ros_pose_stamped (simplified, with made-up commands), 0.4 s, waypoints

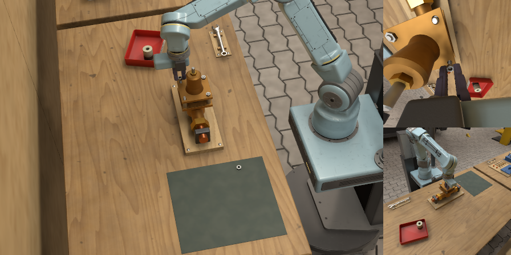R 551 -92 166, -3 2 -100, 100 -7 -3, 12. Base. Camera 693 1210 1480, -8 -64 -77, -98 18 -5
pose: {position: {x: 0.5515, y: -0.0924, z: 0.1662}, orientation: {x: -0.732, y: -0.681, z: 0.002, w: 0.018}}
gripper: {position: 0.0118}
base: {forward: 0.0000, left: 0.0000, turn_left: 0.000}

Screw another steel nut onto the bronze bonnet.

pose: {position: {x: 0.5514, y: -0.0915, z: 0.1598}, orientation: {x: -0.794, y: -0.608, z: 0.004, w: 0.016}}
gripper: {position: 0.0023}
base: {forward: 0.0000, left: 0.0001, turn_left: 0.000}
